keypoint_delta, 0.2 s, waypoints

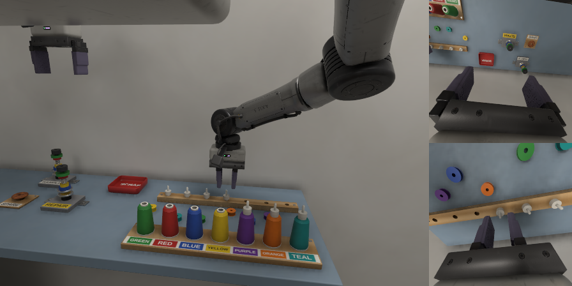R 41 307 685, 0 100 -1, -99 0 12, 29. L -365 10 654, 0 100 0, -98 0 20, 94. Base. Camera 378, 1 27 96, 100 -2 0

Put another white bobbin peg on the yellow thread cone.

R500502498500500504500500504 L501500499 B501500500
